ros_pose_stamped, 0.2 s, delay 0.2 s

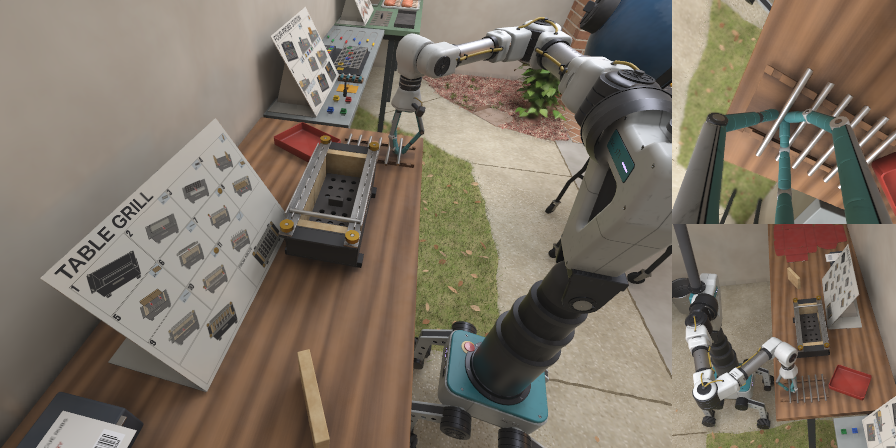R 473 -365 884, 0 -2 -100, 99 13 -1, 6, tips 0 -15 199, 6 4 199, -5 4 199. Base. Camera 362 583 1462, 22 -68 -70, -94 -34 3
pose: {position: {x: 0.4730, y: -0.3651, z: 0.8841}, orientation: {x: 0.661, y: 0.751, z: -0.008, w: 0.005}}
gripper: {position: 0.0060}
thumb: {thumb_x: 0.0000, thumb_y: -0.0151, thumb_z: 0.1990}
index: {index_x: 0.0056, index_y: 0.0041, index_z: 0.1987}
middle: {middle_x: -0.0047, middle_y: 0.0041, middle_z: 0.1990}
base: {forward: 0.0000, left: 0.0000, turn_left: 0.000}

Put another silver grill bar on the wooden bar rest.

pose: {position: {x: 0.4734, y: -0.3658, z: 0.8761}, orientation: {x: 0.660, y: 0.751, z: -0.008, w: 0.007}}
gripper: {position: 0.0000}
thumb: {thumb_x: 0.0000, thumb_y: -0.0140, thumb_z: 0.1985}
index: {index_x: 0.0041, index_y: 0.0031, index_z: 0.1987}
middle: {middle_x: -0.0037, middle_y: 0.0031, middle_z: 0.1990}
